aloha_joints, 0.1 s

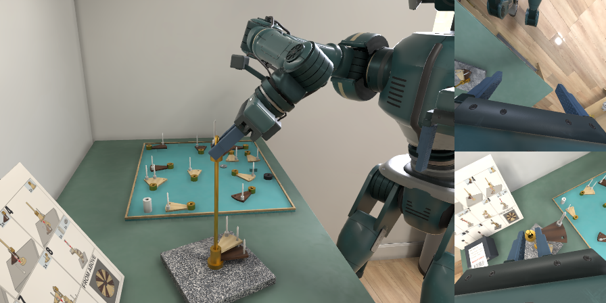R joints 105 18 -101 84 -116 101 109, 585 -151 280, 46 -51 -73, -74 -68 1, 21. L joints 97 47 -75 117 -76 106 -107, 378 174 292, 0 0 -100, 0 100 0, 110. Torso joints 364. Base. Camera 936 307 504, -59 -72 -37, -78 62 2
[1.697, 0.816, -1.301, 2.036, -1.325, 1.850, -1.874, 1.00, 1.830, 0.314, -1.770, 1.469, -2.019, 1.765, 1.902, 0.19, 0.364, 0.000, 0.000, 0.000]

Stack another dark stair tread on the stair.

[1.697, 0.815, -1.302, 2.034, -1.325, 1.850, -1.874, 1.00, 1.761, 0.314, -1.804, 1.480, -2.069, 1.722, 1.953, 0.00, 0.364, 0.000, 0.000, 0.000]
